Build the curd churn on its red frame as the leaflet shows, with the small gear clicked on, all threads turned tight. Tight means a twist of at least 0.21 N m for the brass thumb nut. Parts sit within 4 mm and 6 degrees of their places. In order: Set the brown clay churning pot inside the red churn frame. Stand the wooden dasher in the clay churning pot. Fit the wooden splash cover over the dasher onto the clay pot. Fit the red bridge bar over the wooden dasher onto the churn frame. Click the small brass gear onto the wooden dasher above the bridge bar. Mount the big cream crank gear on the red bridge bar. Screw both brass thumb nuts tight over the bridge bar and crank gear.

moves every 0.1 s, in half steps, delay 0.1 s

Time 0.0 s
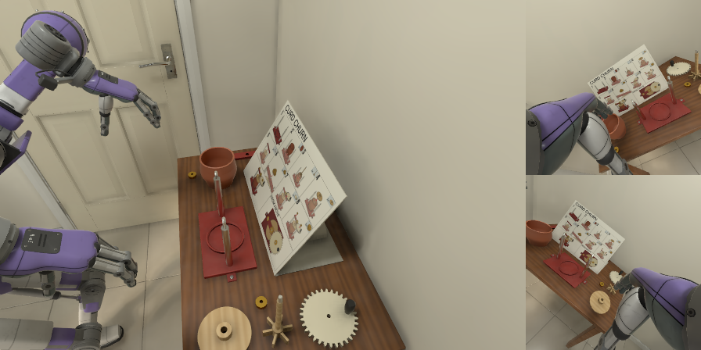C543 R432612310500600500595500532096t515488623i521606624m504606625r487607622e383609248 L421604403500600500405500468096t515512623i521394624m504394625r487393622e367575462

hold
B504500498
B515498495
B530496490
B543494484
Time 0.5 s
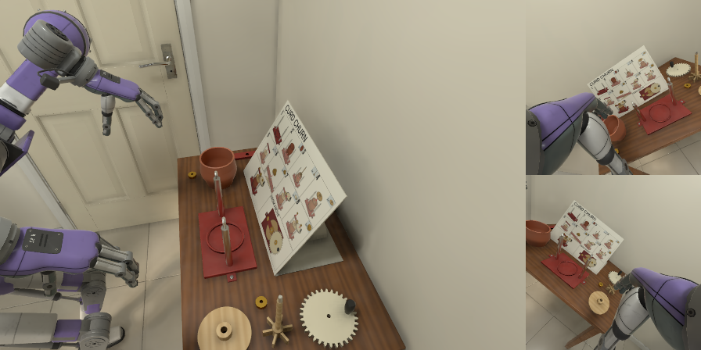C543 R434611309501600500595499532096t515488623i521606624m504606625r487607622e384609248 L424603403501600500405501469096t515512623i521394624m504394625r487393622e370575462

B552494481
B559493478
B560492478
B556492480
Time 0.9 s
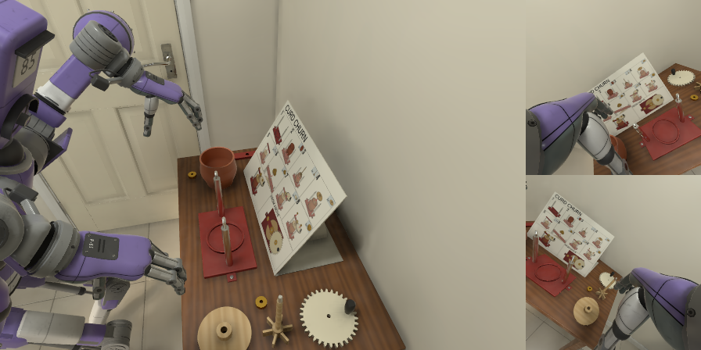C543 R458612307500600500597500525096t515488623i521606624m504606625r487607622e404609249 L454604401500600500403500475096t515512623i521394624m504394625r487393622e404575463

B549494482
B537496486
B524497491
B510499496
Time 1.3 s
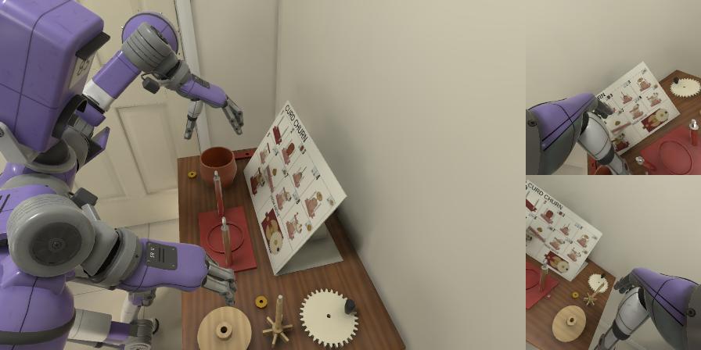C543 R473612304500600500598500521096t515488623i521606624m504606625r487607622e416609249 L473604398500600500402500479096t515512623i521394624m504394625r487393622e426575463

hold
hold
hold
hold
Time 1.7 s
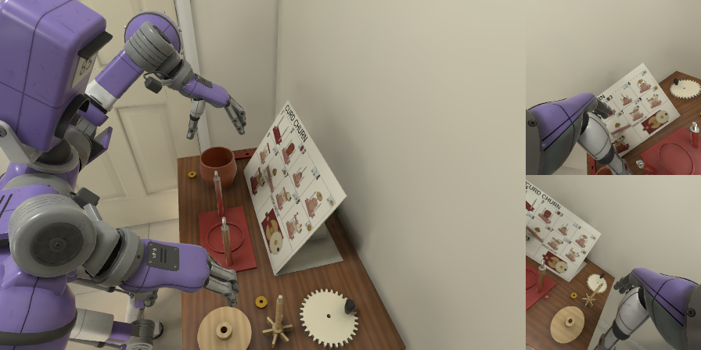C543 R472612304500600500598500521096t515488623i521606624m504606625r487607622e416609249 L472604398500600500402500479096t515512623i521394624m504394625r487393622e426575463

hold
hold
hold
hold
Ri501500500r500492501
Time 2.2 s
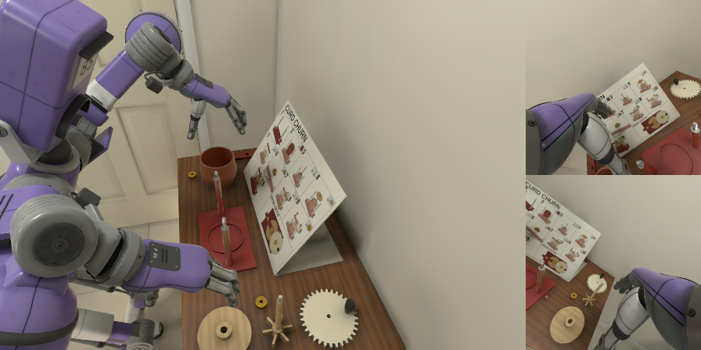C543 R472612304500600500598500521096t515488623i521606624m504606625r487607622e416609249 L473604398500600500402500479096t515512623i521394624m504394625r487393622e426575463

Ri502500500m501500500r500462496
Rm502500500r502437471
Ri502500500m502500500r502447450
Rr503473454
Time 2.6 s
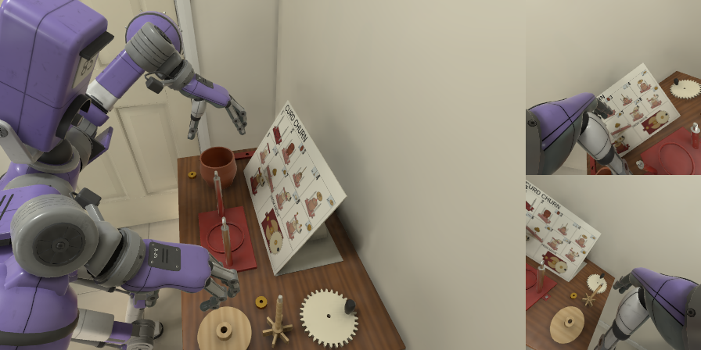C543 R473612304500600500598500521096t515488623i523605624m505606625r488552606e416609249 L473604398500600500402500479096t515512623i521394624m504394625r487393622e426575463

Rr501496473
hold
Rr500501496
hold
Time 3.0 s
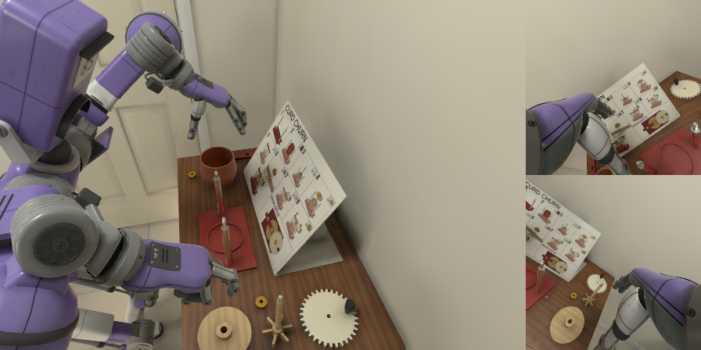C543 R473612304500600500598500521096t515488623i524605624m506606625r490540567e416609249 L473604398500600500402500479096t515512623i521394624m504394625r487393622e426575463

R499502504503500501500r500500499
R498506513508498506500
R496510525516496509500
R493512534523496513500
R489512542529496518500
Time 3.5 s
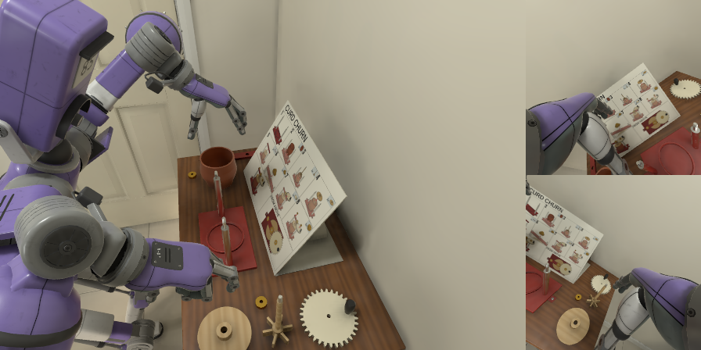C543 R472613307497600506597502522096t515488623i524605624m506606625r490540566e416609249 L473604398500600500402500479096t515512623i521394624m504394625r487393622e426575463

R485510549535496522500
R482508559542498526500
R478502567549498532500
R475494570555500538500e507522502 Le500500500
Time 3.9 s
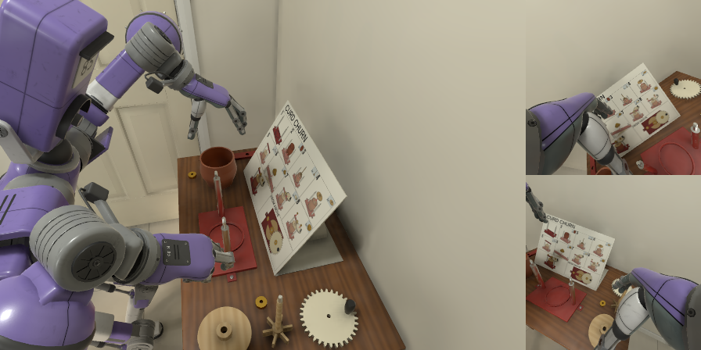C543 R468615319481593530596511526096t515488623i524605624m506606625r490540566e416611249 L473604398500600500402500479096t515512623i521394624m504394625r487393622e426575463

R474482572560502545500e509528501
R474468572565504554500e509528501
R478454567568506564500e510526503
R489440561571510573500e507526502
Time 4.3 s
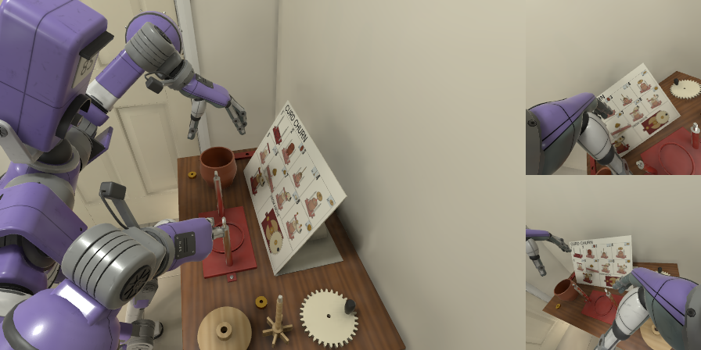C543 R462610335455562564589530534096t515488623i524605624m506606625r490540566e418615249 L473604398500600500402500479096t515512623i521394624m504394625r487393622e426575463

R504426549574512583500e513528506
R522422535573512589500e515530508
R544418519572514600500
R571418503570514607500e515526508
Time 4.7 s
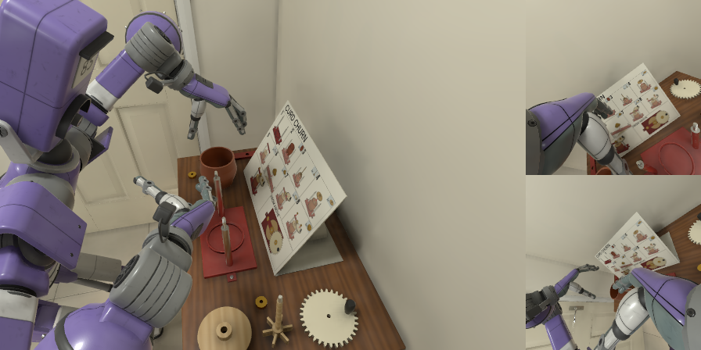C543 R461593346445490583566555551096t515488623i524605624m506606625r490540566e420620250 L473604398500600500402500479096t515512623i521394624m504394625r487393622e426575463

R598414490573516617500e520520510
R616414475574516619500e520510508
R621426465568514614500e522502509
R620444461563510612500e522494507
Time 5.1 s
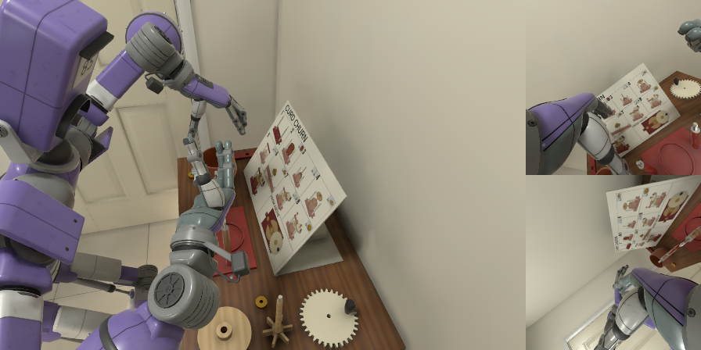C543 R482572344493422562523559578096t515488623i524605624m506606625r490540566e424624252 L473604398500600500402500479096t515512623i521394624m504394625r487393622e426575463

R616468463563508612500e522490507
R611496465562504614500
R600522470560502615500
R584544480555502612500
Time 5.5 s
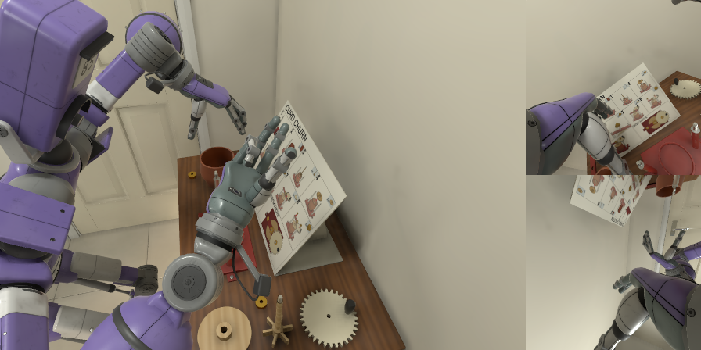C543 R513566334571432519489516598096t515488623i524605624m506606625r490540566e430621254 L473604398500600500402500479096t515512623i521394624m504394625r487393622e426575463

R566564490552502611500
R546578497551502607500e518476509
R527586504547504607500e518474509
R510584499541510602500e515472508
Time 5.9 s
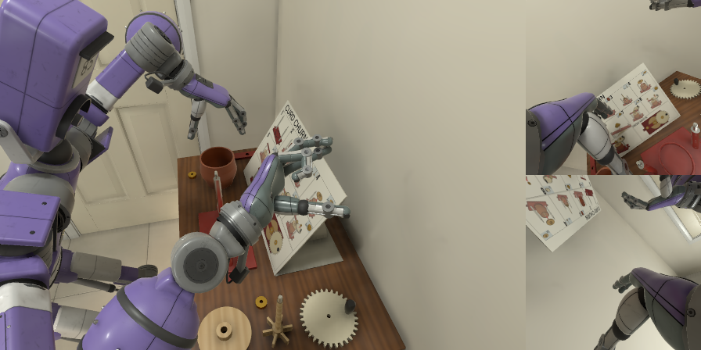C543 R526581331600493505494474596096t515488623i524605624m506606625r490540566e433618256 L473604398500600500402500479096t515512623i521394624m504394625r487393622e426575463

R501580491535516598500e515472508
R499560479527522586500e518474511
R497542472519522576500e522472514 Le499498498
R491530467515522569500e520470514 Le498500501
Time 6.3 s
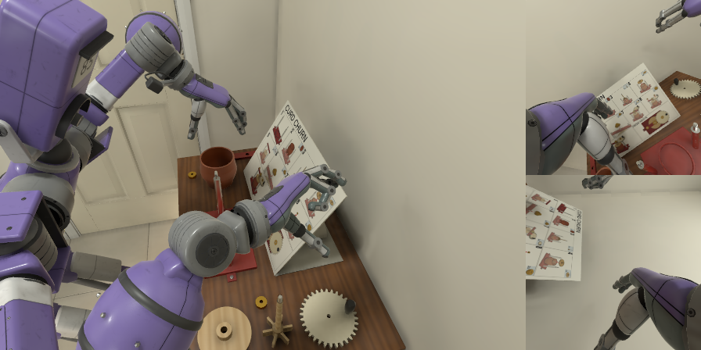C543 R527599329581558501530457585096t515488623i524605624m506606625r490540566e437612258 L473604398500600500402500479096t515512623i521394624m504394625r487393622e426574463

R483518470510520562500e518472517
R476508472508518556500e515472514
R471502476507516552500e516470516
R468496479505512547500e513472514
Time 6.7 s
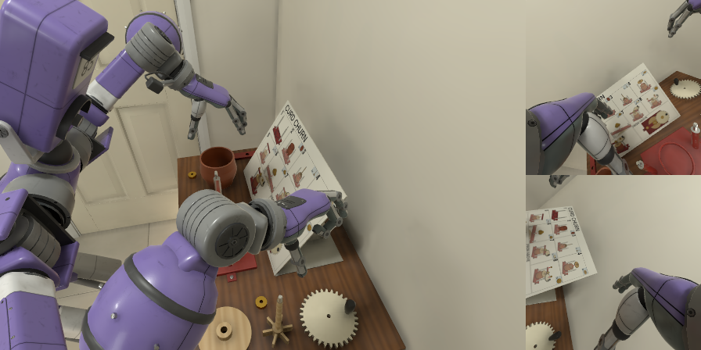C543 R522605323545589498559471575096t515488623i524605624m506606625r490540566e440606261 L473604398500600500402500479096t515512623i521394624m504394625r487393622e426575463

R465494484503510541500e511474513
R466490486503508535500e505476509
R469488489503506528500
R471488491501504523500
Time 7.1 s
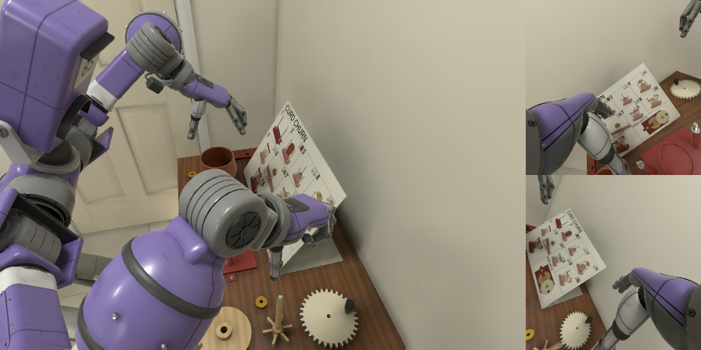C543 R514605319516599499571489569096t515488623i524605624m506606625r490540566e442600263 L473604398500600500402500479096t515512623i521394624m504394625r487393622e426575463

R478490493500504519500
R484492495501502515500
R490496497501502508500
hold
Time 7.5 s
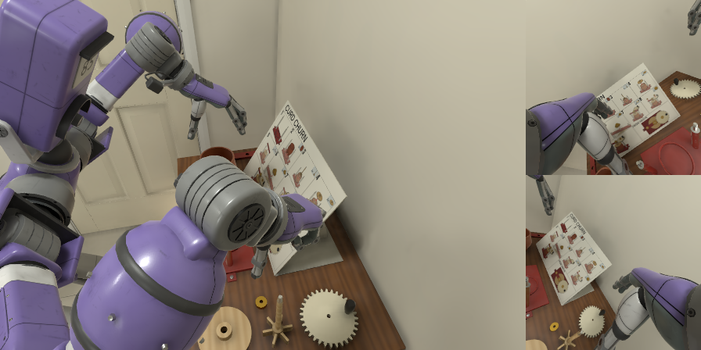C543 R508603317502600500574499567096t515488623i524605624m506606625r490540566e443598264 L473604398500600500402500479096t515512623i521394624m504394625r487393622e426575463

hold
R500500500
hold
Lt500499500i500501500m500501500r500501500
L500514513501502502500t500494501i500506501m500507500r500507500
L501532529499506503500t500489501i500511501m500512500r500512500
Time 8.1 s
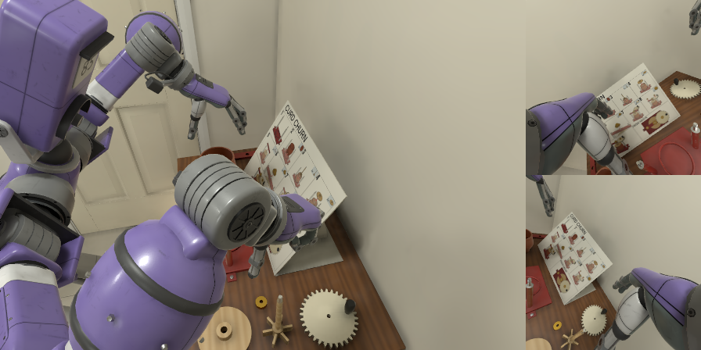C543 R507602317500600500574499567096t515488623i524605624m506606625r490540566e443598264 L473605399499600500402500480096t515510624i521397625m504396625r488395622e426575464

L506550549497512505500t500485501i500514501m500512500r500512500
L506564561498514507500t500487500i500512500m500512500r500512500
L505572566501514508500t500488500i500511500m500512500r500512500
L506574568501516508500t500487500i500511500m500512500r500512500
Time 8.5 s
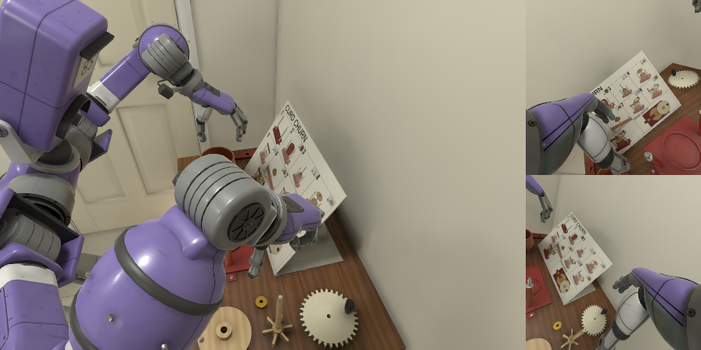C543 R507602317500600500574499567096t515488623i524605624m506606625r490540566e443598264 L474616409496600499401496488069t515495624i521412626m504410625r488410622e423583472

L506572568499516509500t500487500i500512500m500512500r500512500
L506572568499516509500t500489500i500512500m500512500r500512500
L505574566501516508500t500491500i500507500m500511500r500511500e455546541
L505574566500514506500t500498500i500506500m500505500r500505500
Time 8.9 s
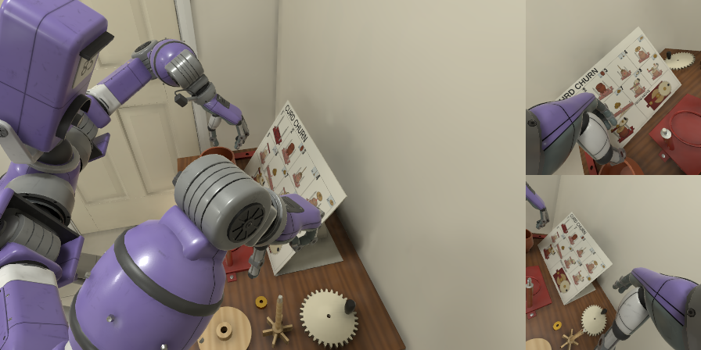C543 R507602317500600500574499567096t515488623i524605624m506606625r490540566e443598264 L475634425488599500401488501037t515479624i521427626m504427625r488427622e412599485

L507572563500514506500t500498500m500503500r500503500
L507572563500514506500
L505560553502512506500t500490498i500506499m500504499
L503544539501508504500t500498500i500501500m500501500
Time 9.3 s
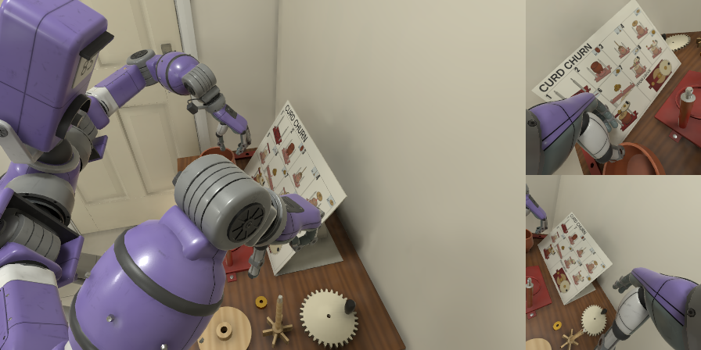C543 R507602317500600500574499567096t515488623i524605624m506606625r490540566e443598264 L476647437484599501402484510032t515477624i521431626m504430625r488430622e406606490

L501524521501504502500i500499500
L501510508
hold
hold
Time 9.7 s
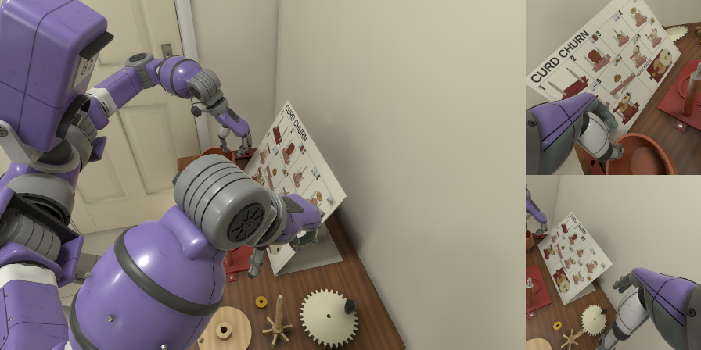C543 R507602317500600500574499567096t515488623i524605624m506606625r490540566e443598264 L476652441483599502402483513029t515475624i521431625m504431625r488430622e403609491

L499518498t500499500i500501500m500501500r500501500
L497538499t500495500i500505500m500505500r500505500
L498546501
L500544500t500495500i500505500m500505500r500505500e500512500
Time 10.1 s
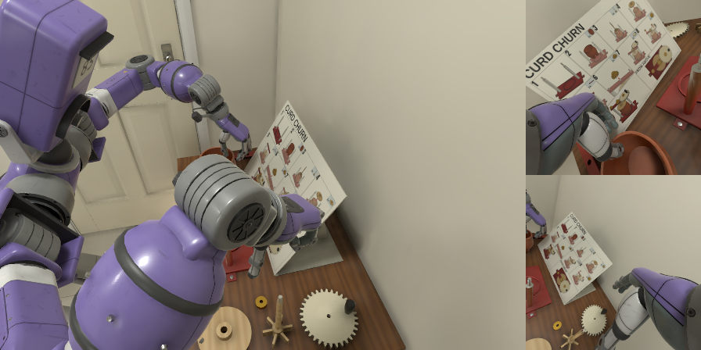C543 R507602317500600500574500567096t515488623i524605624m506606625r490540566e443598264 L476657441483598502402483513024t515473624i521433625m504434625r488433622e403610491

Re498494501 L500534500t500496500i500505500m500505500r500505500e499506498
L500524500t500496500i500505500m500505500r500505500e498504501
L499512498t500496500i500506500m500505500r500505500
Lt500496500i500506500m500505500r500505500
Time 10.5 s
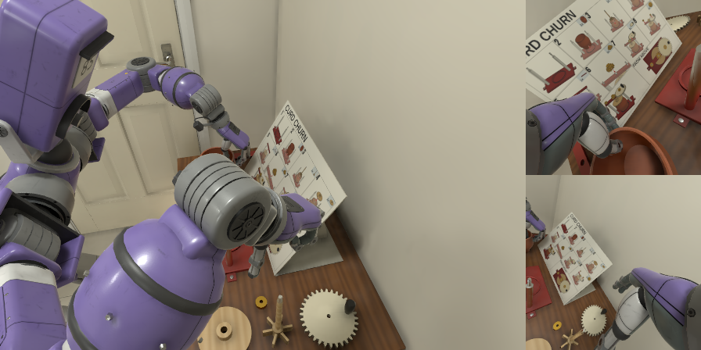C543 R507602317500600500574499567096t515488623i524605624m506606625r490540566e443597264 L476664441483599502402483513011t515467624i521440626m504441625r488440622e402612492

L500500500t500496500i500504500m500505500r500505500
Lt500495500i500500499m500500499r500505500
Lt500495500r500505500
Lt500495500m500498500r500505500
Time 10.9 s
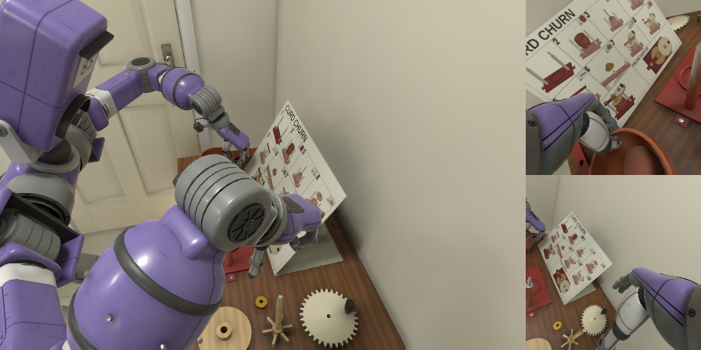C543 R507602317500600500574500567096t515488623i524605624m506606625r490540566e443597264 L476664441483599502402483513005t515463625i521442625m504443625r488445622e402612492

Lt500495500
Lt501488495i500506498m500503499r500499500
Lt503476488i499514495m500508496
Lt503472484i499517493m500509495
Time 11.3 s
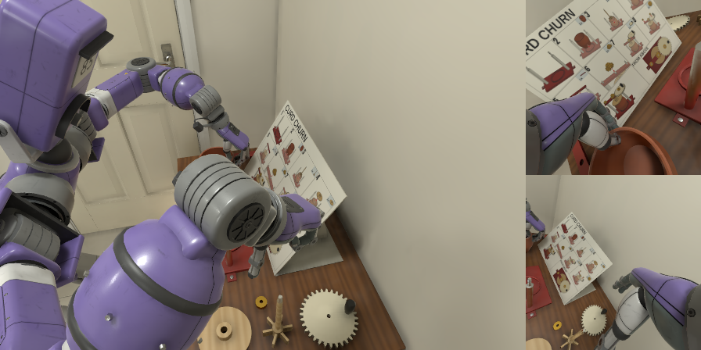C543 R507602317500600500574500567096t515488623i524605624m506606625r490540566e443597264 L476664441483599502402483513000t516458624i521442625m504443625r488447622e402612492

Lt503473486m501508496
Li499517493r500501500
Lm501508497
hold
hold
L499496498
hold
L500498500
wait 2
R498526501t500505501i500491501m500494500 L502474499499498503500
